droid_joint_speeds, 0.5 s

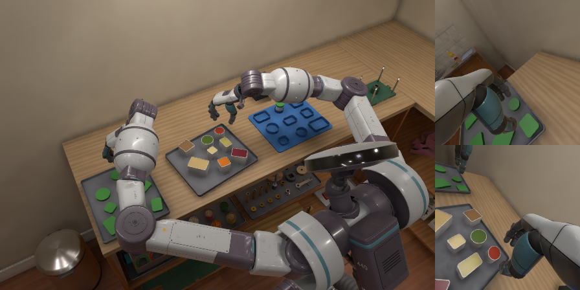R joints 125 33 -74 104 69 -78 41, 784 17 118, -1 -1 -100, 87 49 -1, 51, tips 21 23 153, 34 94 154, 10 94 154. L joints 140 54 -96 88 62 -105 101, 838 466 117, -1 -1 -100, -27 -96 1, 56, tips 21 -20 153, 34 -96 155, 9 -96 154. Torso joints 275. Base. Camera -148 640 1248, 55 -35 -76, -55 -84 -1

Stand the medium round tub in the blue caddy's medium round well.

[-0.08, -0.05, -0.05, -0.01, -0.09, 0.07, 0.04, 0.57, 0.000, 0.000, 0.000, 0.000, 0.000, 0.000, 0.000, 0.000, 0.000, -0.16, 0.06, -0.03, -0.13, -0.06, 0.12, 0.08, 0.53, 0.000, 0.000, 0.000, 0.000, 0.000, 0.000, 0.000, 0.000, 0.000, 0.003, 0.000, 0.000, 0.000]
